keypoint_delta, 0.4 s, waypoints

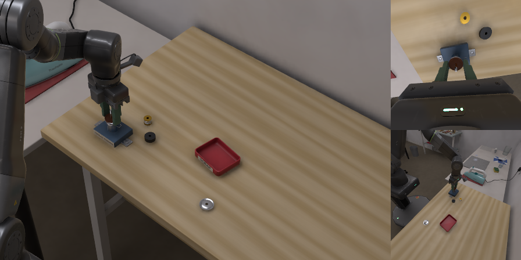R -205 1186 1217, 0 100 0, 68 0 -73, 35. Camera 1254, 1 71 70, 100 -1 0

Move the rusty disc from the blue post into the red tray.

R500498500524499474476499525
